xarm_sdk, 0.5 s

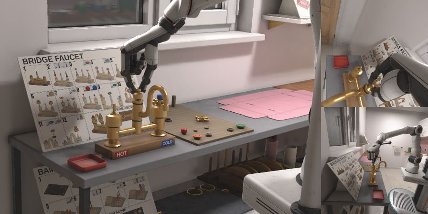R 541 349 195, -1 1 -100, 45 89 0, 0, tips 10 54 176, 33 79 178, 8 64 99, -14 59 88, -31 58 79. Base. Camera -927 921 559, 88 -39 -26, -39 -92 4
arm.set_servo_cartesian([541.0, 349.2, 195.4, 179.9, -0.8, 153.1])
arm.set_gripper_position(0)
arm.move_thumb(9.9, 54.3, 176.3)
arm.move_index(33.5, 79.5, 178.3)
arm.move_middle(8.3, 63.7, 99.3)
arm.move_ring(-13.6, 58.6, 88.5)
arm.move_little(-30.6, 57.6, 79.4)
base.move(0.0, 0.0, 0.0)

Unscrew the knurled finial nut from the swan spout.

arm.set_servo_cartesian([541.1, 348.9, 194.3, 179.9, -0.8, 153.1])
arm.set_gripper_position(14)
arm.move_thumb(8.0, 48.4, 176.2)
arm.move_index(33.9, 83.7, 177.6)
arm.move_middle(8.8, 63.6, 98.9)
arm.move_ring(-13.7, 58.6, 88.7)
arm.move_little(-30.0, 57.7, 79.0)
base.move(-0.2, 0.0, 0.0)
